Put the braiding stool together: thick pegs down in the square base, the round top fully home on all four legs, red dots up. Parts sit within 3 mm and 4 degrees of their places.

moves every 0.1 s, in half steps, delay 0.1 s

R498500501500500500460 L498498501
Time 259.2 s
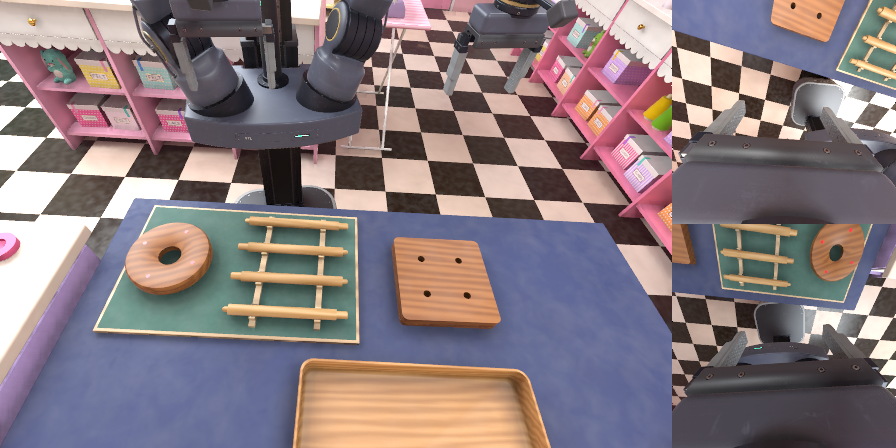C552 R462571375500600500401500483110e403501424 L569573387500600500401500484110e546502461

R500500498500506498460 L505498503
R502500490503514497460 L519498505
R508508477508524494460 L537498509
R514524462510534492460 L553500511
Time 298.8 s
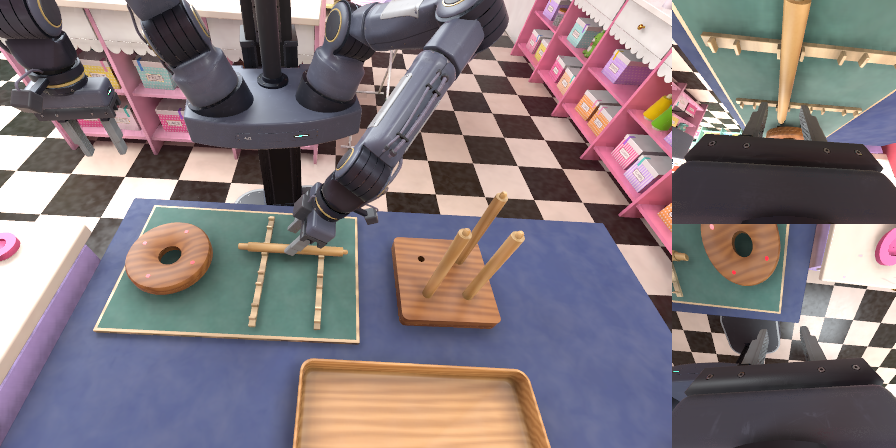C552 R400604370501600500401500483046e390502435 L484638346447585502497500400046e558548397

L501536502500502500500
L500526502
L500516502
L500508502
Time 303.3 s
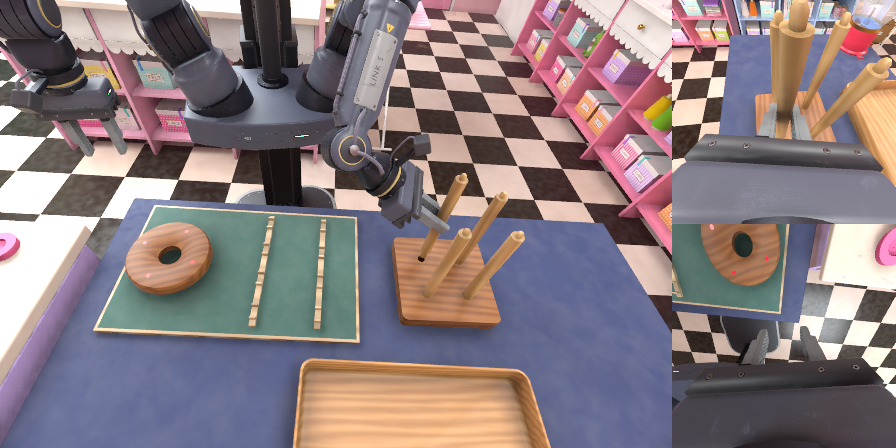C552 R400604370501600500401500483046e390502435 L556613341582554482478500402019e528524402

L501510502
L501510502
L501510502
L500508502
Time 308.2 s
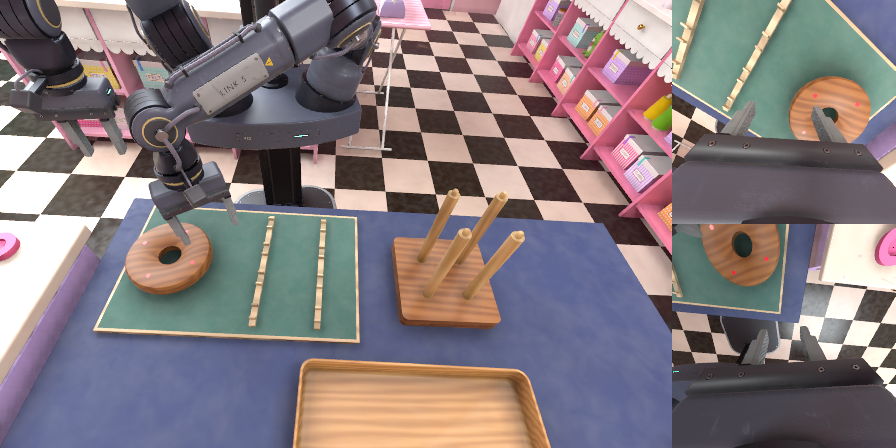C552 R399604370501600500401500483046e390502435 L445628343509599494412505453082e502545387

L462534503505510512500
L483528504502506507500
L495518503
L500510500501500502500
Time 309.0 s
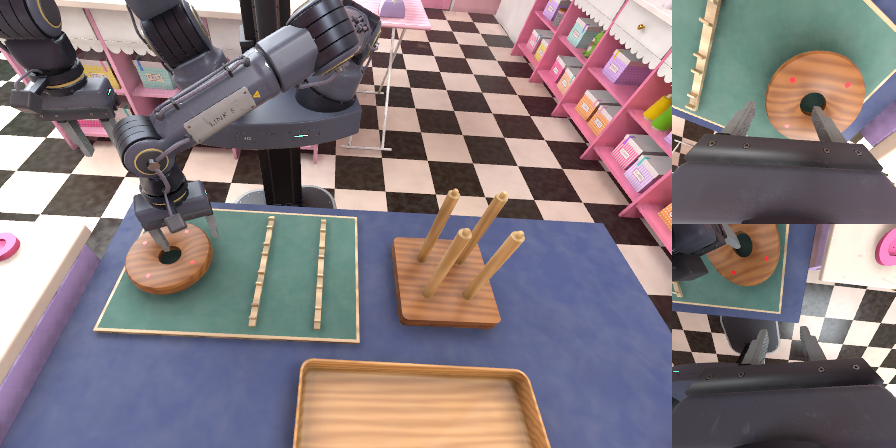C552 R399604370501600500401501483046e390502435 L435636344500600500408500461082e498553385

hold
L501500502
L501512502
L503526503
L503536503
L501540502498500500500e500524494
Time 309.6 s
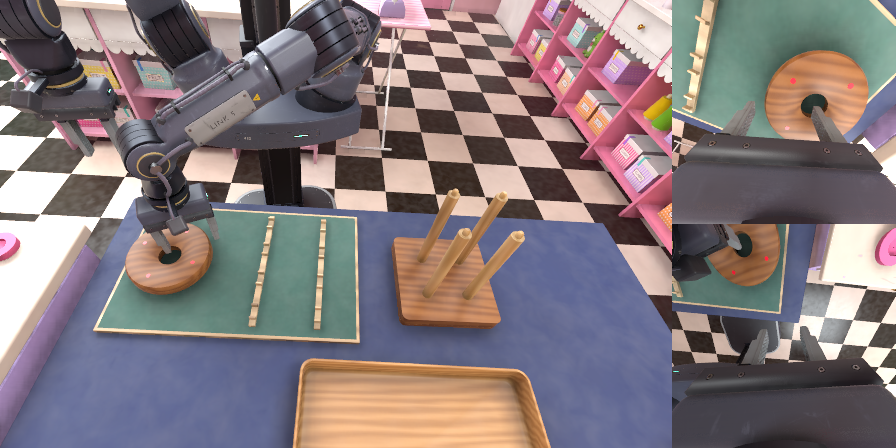C552 R399604370501600500401501483046e390502435 L435639344500600500408500461082e498554384

L501536504
L501526502
L501516502
L502508500
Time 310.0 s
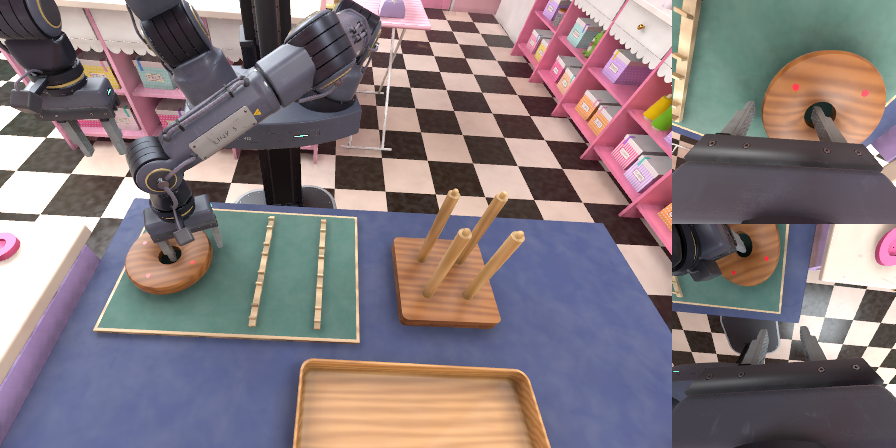C552 R399604370501600500401501483046e390502435 L435646344500600499408500461082e497558383

L502502500500500500500
hold
L501498502
L501498502500500500460
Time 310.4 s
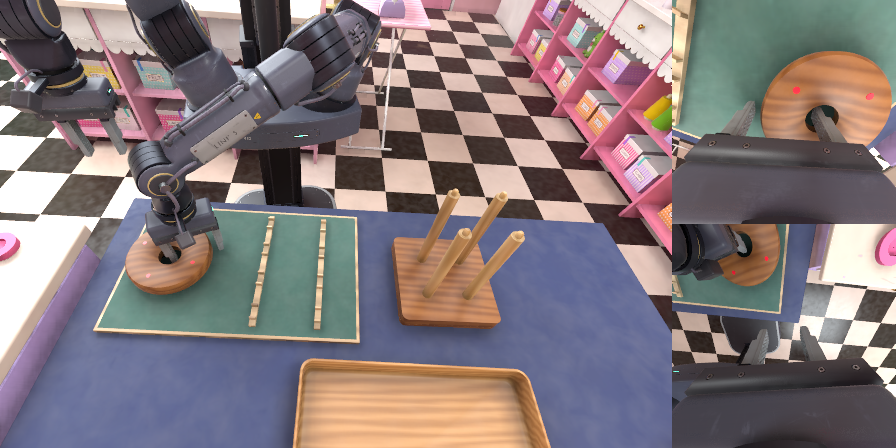C552 R399604370501600500401501483046e390502435 L436648344500600500408500461082e497559383

L501498502500500500460
L501498502500500500460
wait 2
L501498502500500500460
L501498502500500500460
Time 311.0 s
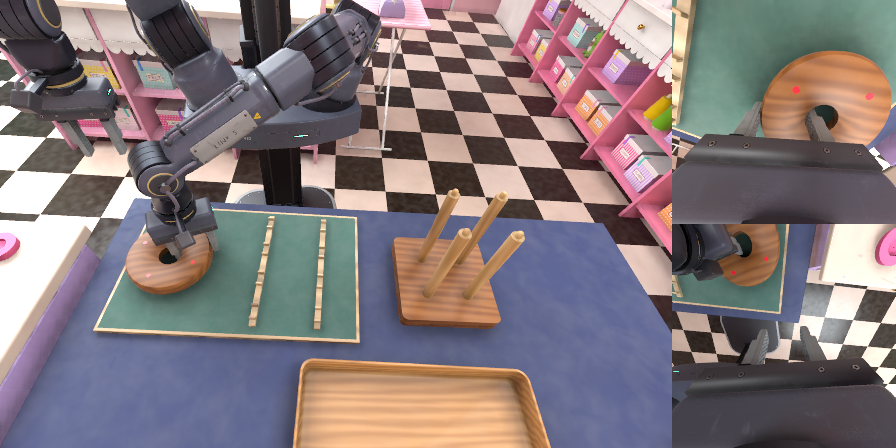C552 R399604370501600500401501483046e390502435 L436648344500600500408500461060e497559383

L501498502500500500490
L501498502500500500490
L501498502500500500490
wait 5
L506478500
L515456498500498500500
L536438488499496504500
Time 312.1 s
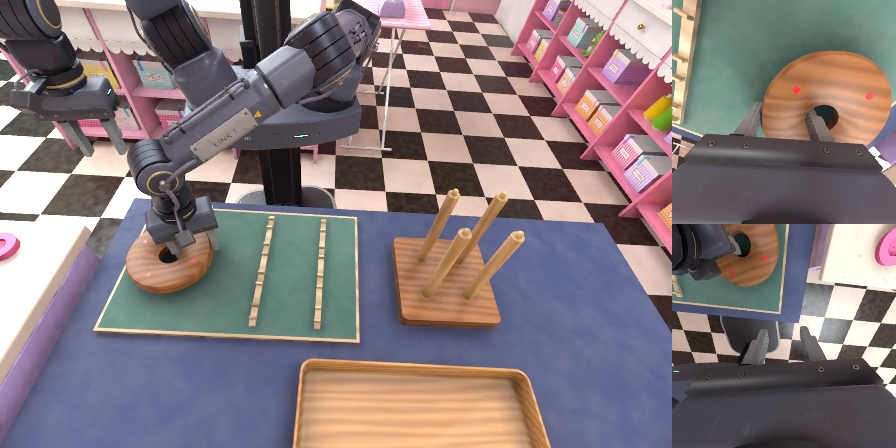C552 R399604370501600500401501483046e390502435 L436645344501600500408501461060e497559383

L563432481501494504500
L592434471503490505500e582466502
L607446469503488505500
L617456467502484507500
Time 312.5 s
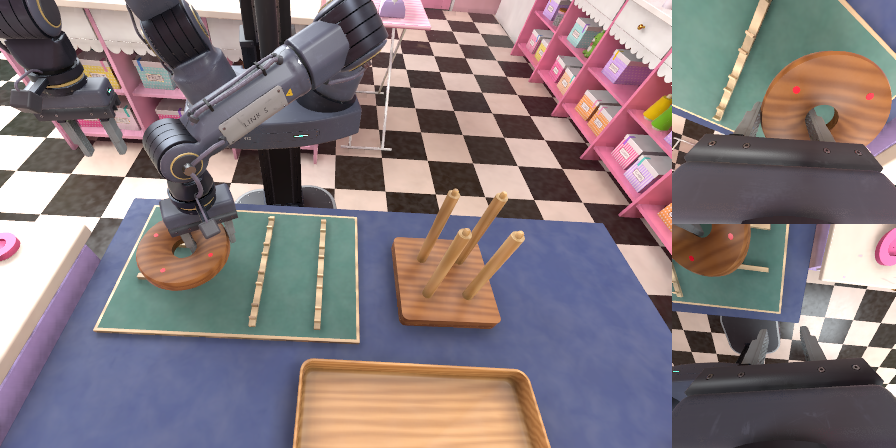C552 R400604370501600500401501483046e390502435 L450633339498600501410499456060e508551384

L621458468500482506500
L620458474501480504500
L618454480501480502500e579478524
L613442493502476500500e575472531
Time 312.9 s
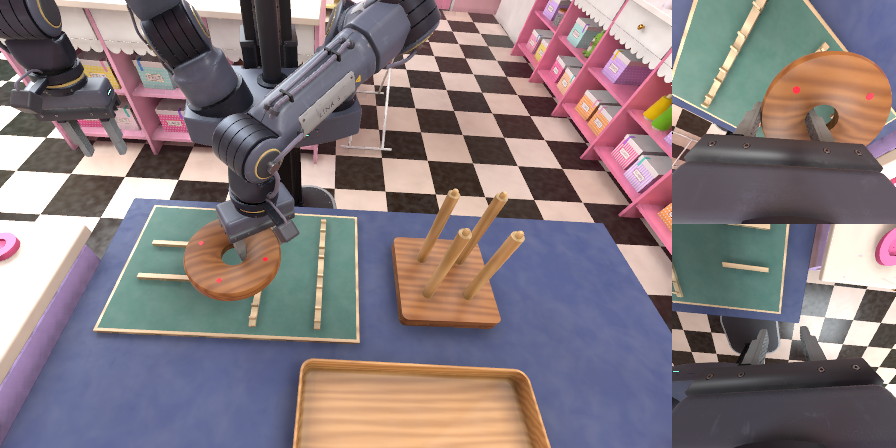C552 R400604370501600500401501483046e390502435 L475624333495600502417497444060e527545387

L611428503500470500500
L599416516499466498500
L593412525499464496500
L590412529499464496500
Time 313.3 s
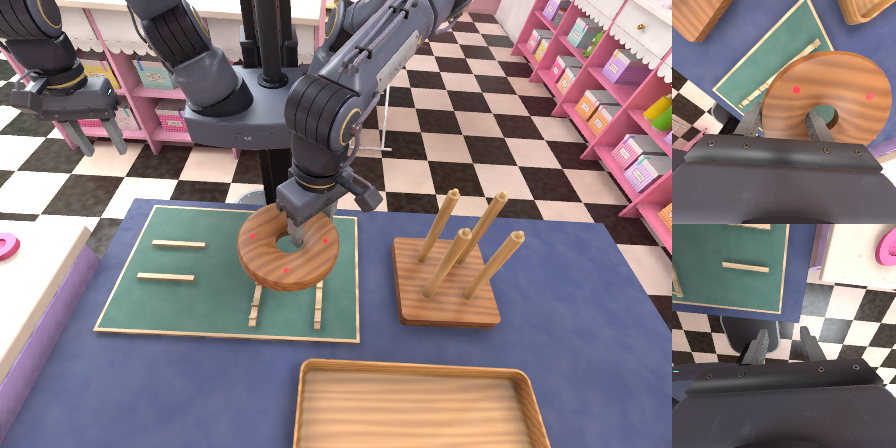C552 R400604370501600500401501483046e390501435 L498609334495600501431498427060e541536396

L596416528499464496500e538454561
L603424524499464496500e537464557
L613432520499464496500e536472552
L616442514499466498500
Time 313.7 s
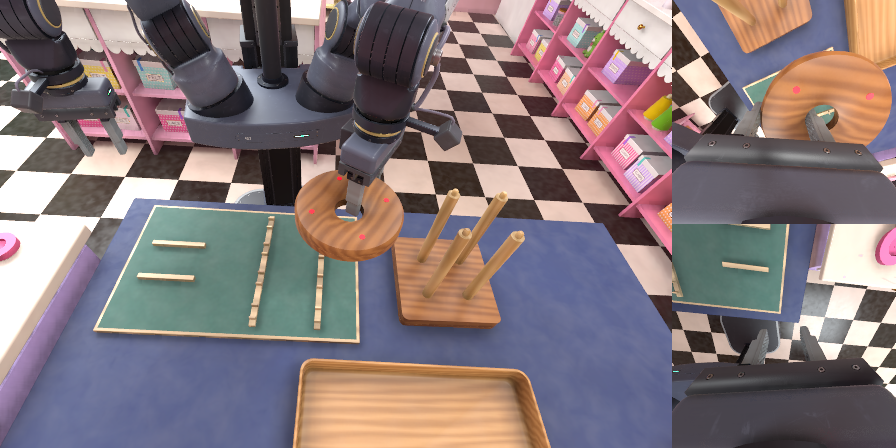C552 R400604370501600500401501483046e390502435 L519593339499600500453499412060e550525409

L618452513500466498500
L625460513500466498500
L620468513500466500500
L610482513498468500500
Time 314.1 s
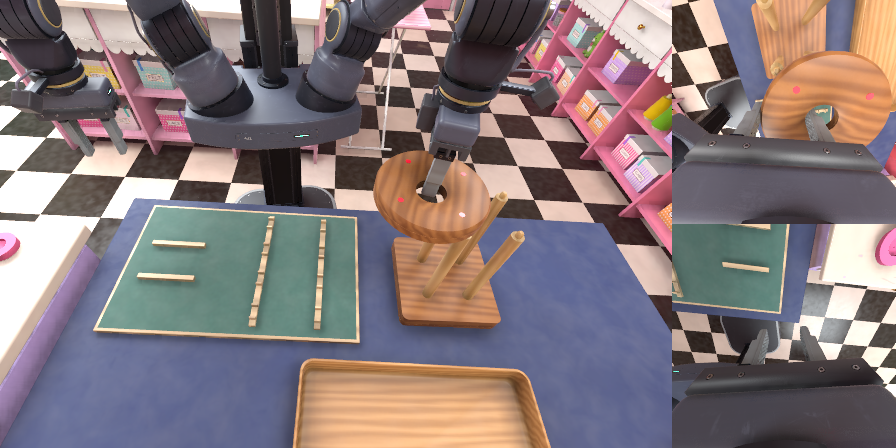C552 R400604370501600500401500483046e390502435 L544584341500600500476500403060e556522418

L596496514499474498500
L570512509500480498500e521512507
L544522507500486498500
L522524503500492500500
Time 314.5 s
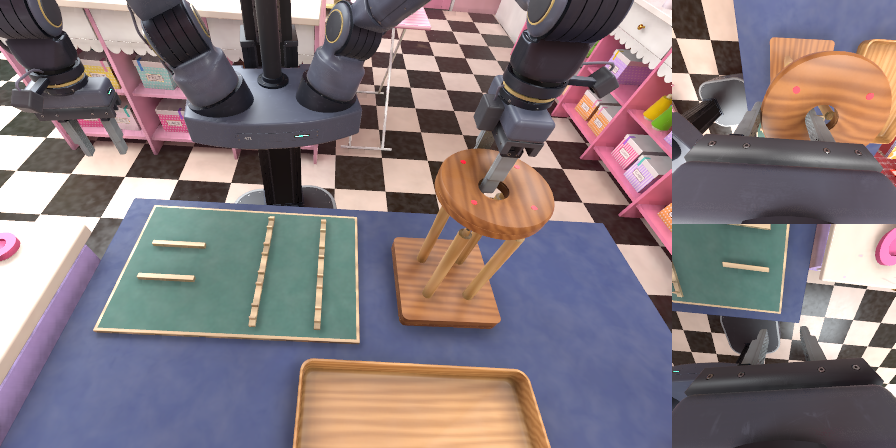C552 R400604370500600500401500483046e390502435 L562584343500600501494501400060e560522422

L507518504498496500500
L501510502
hold
hold
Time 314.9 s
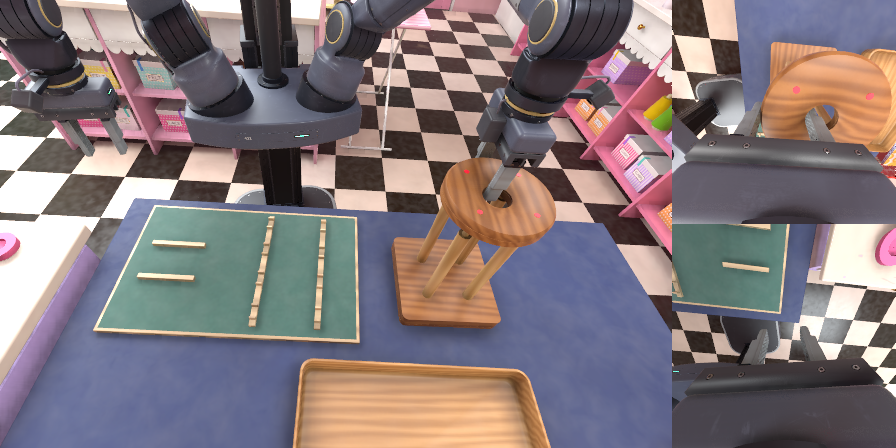C552 R400604370500600500401500483046e390502435 L564588344501600500497500400060e562523422

hold
hold
hold
L498496501
hold
L498498501
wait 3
L498498501498498500500
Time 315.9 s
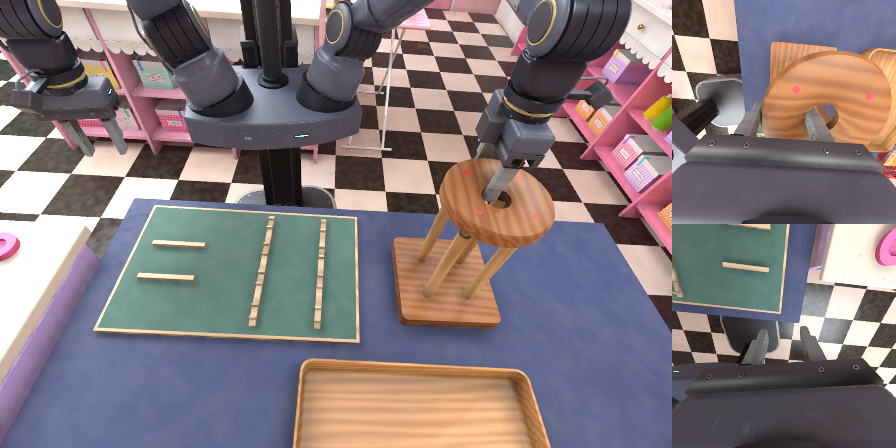C552 R400604370500600500401500483046e390502435 L564588344500600500497500400060e562523422

L497502503
L497506503
L500508502
L500508502
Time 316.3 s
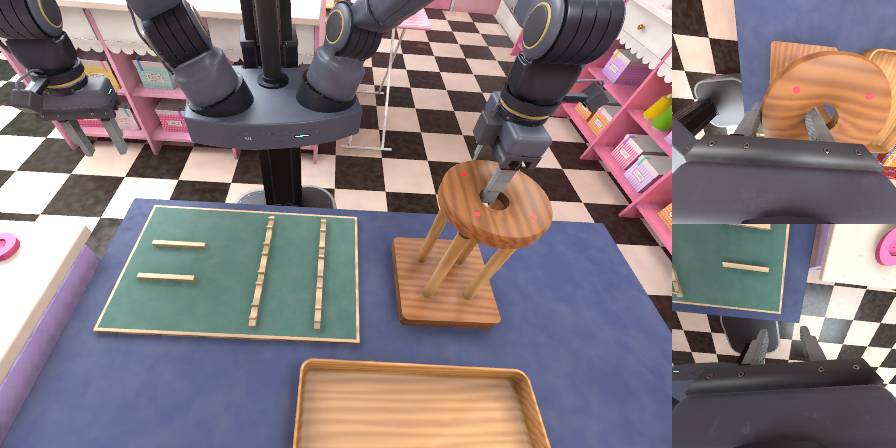C552 R400604370500600500401500483046e390502435 L564590344501600500498500400060e562523422

L500508502
L500508502
L500508502
L500508502
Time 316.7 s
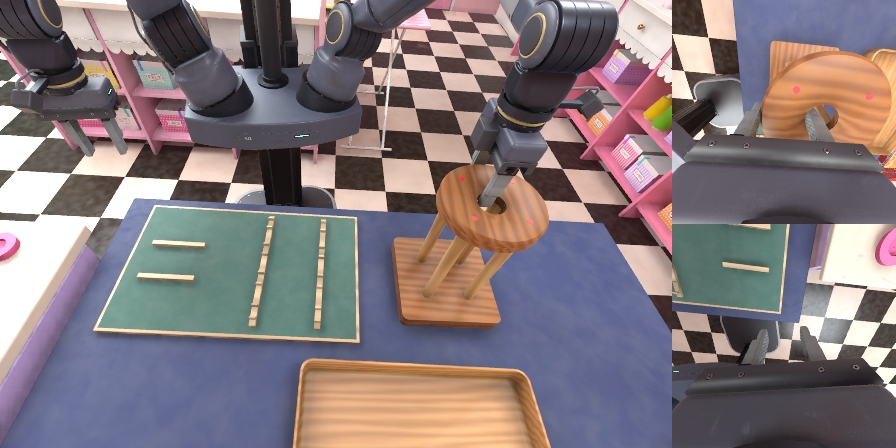C552 R400604370500600500401500483046e390502435 L564592344501600500498500400060e562524422

L500506502
L500506502
L498504501
L498502501
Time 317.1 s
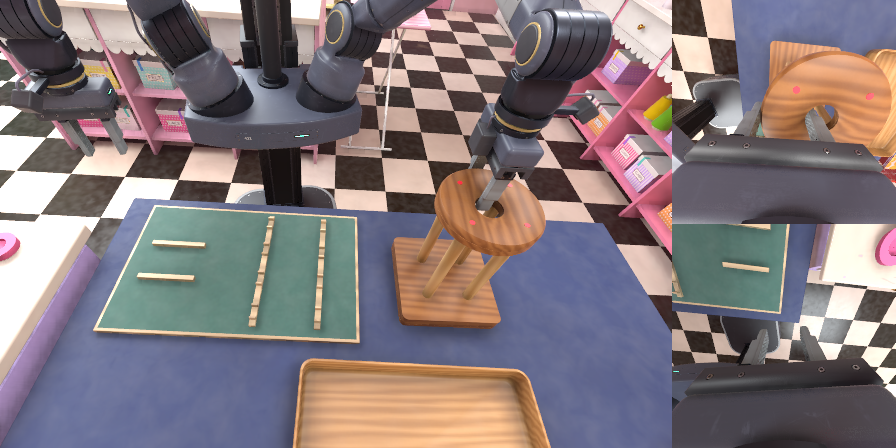C552 R400604370500600500401500483046e390502435 L564594344501600500498500400060e562524421

L500500502
L500500502500500498500
hold
hold
L500496502498500500500
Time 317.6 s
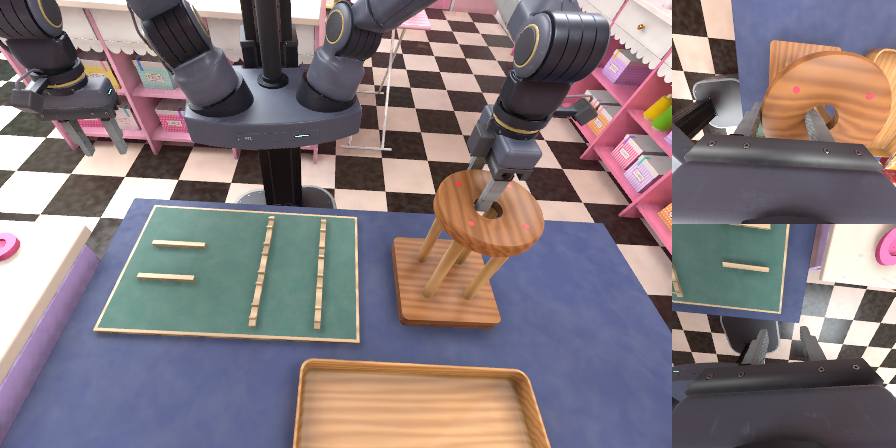C552 R400604370500600500401500483046e390502435 L563595344501600500498500400060e562524421

hold
hold
hold
hold
L500498502500500500522
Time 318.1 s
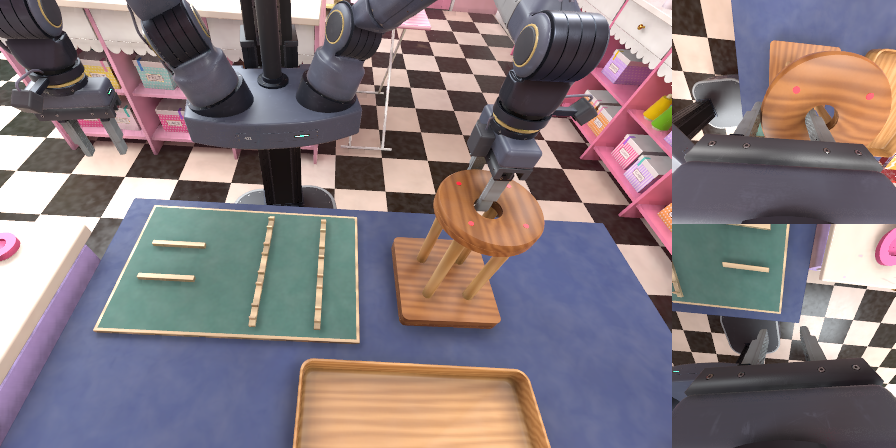C552 R400604370500600500401500483046e390502435 L563594344501600500498500400060e562524421

hold
hold
hold
hold
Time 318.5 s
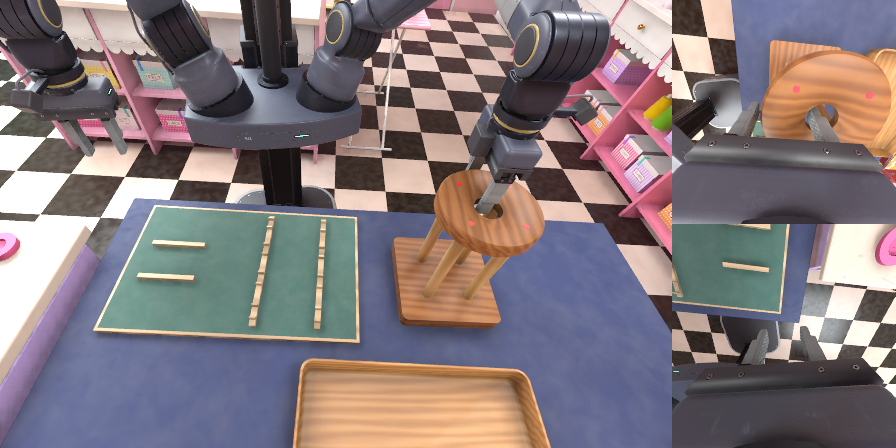C552 R400604370500600500401500483046e390502435 L563594344501600500498500400077e562524421

hold
L500494502
L500482502
L500464502
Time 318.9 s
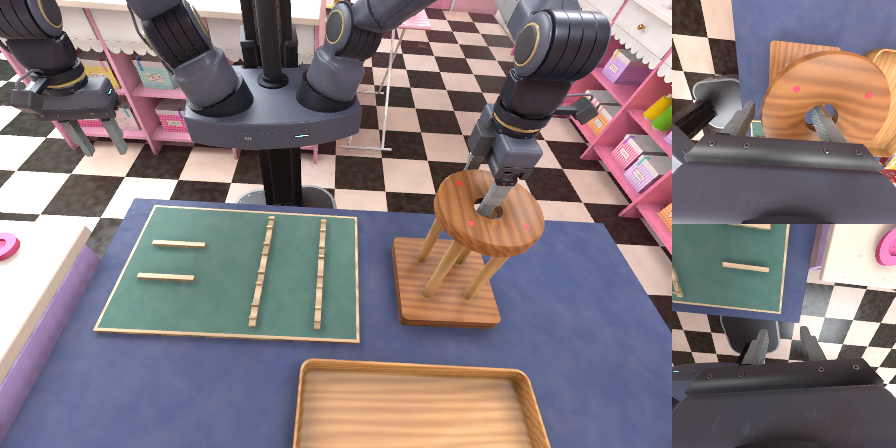C552 R400604370500600500401500483046e390502435 L564594344501600500498500400082e562524421

L499446504
L497432514
L487416534
L475424558
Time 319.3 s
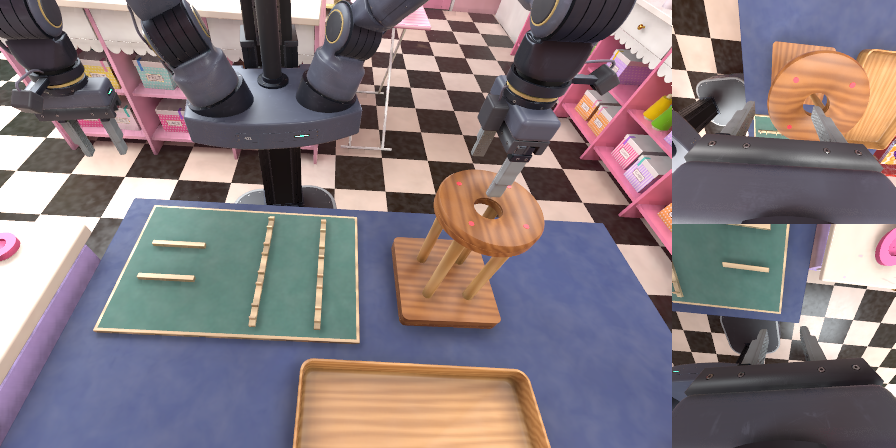C552 R400604370500600500401500483046e390502435 L563582345501600500498500400082e560521423

L465448584
L462474596
L465488590
L472496571
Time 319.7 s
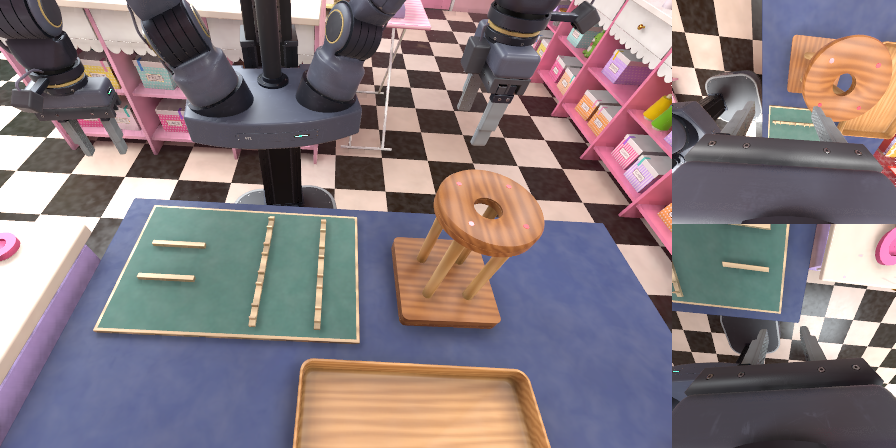C552 R400604370500600500401500483046e390502435 L556573362501600500498500400082e557511438

L479498550
L488500532502500500500
L494500515
hold
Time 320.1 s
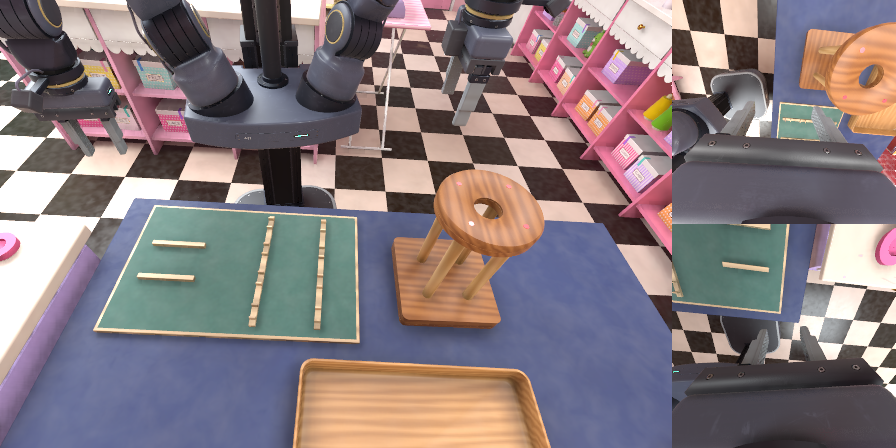C552 R400604370500600500401500483046e390502434 L552573371501600500498500400082e553507449

L500498502
hold
hold
hold
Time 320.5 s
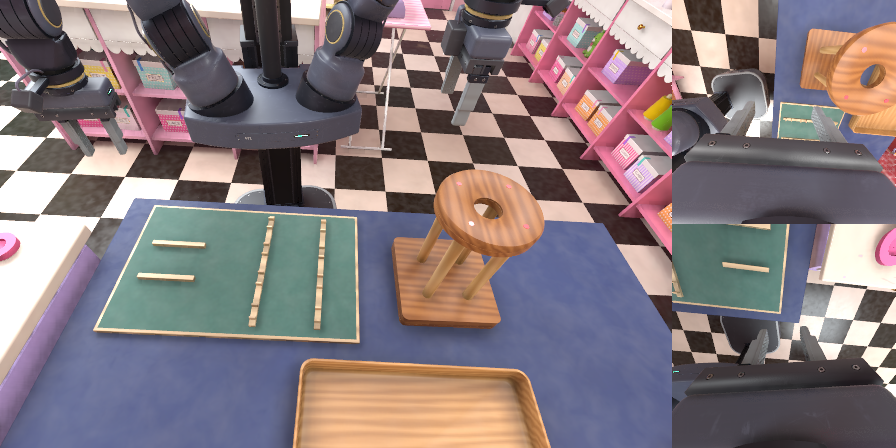C552 R400604370500600500401500483046e390502434 L552572371501600501498501400082e553507449

hold
hold
hold
hold
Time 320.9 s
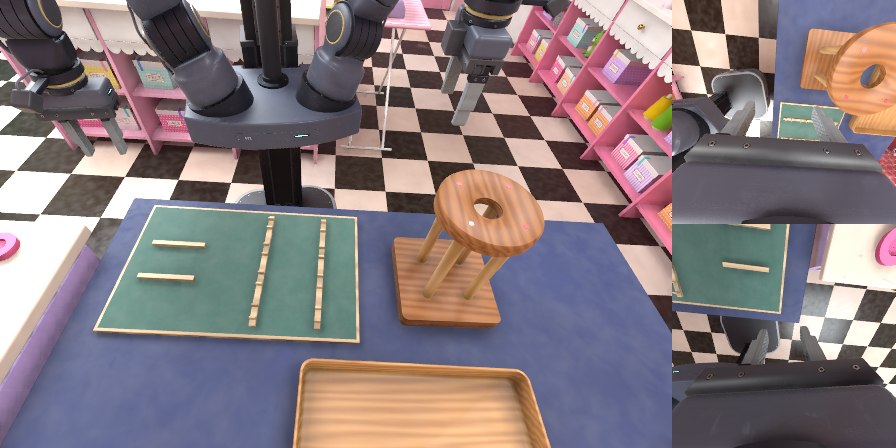C552 R400604370500600500401500483046e390502434 L552572371501600501498501400082e553507449

done
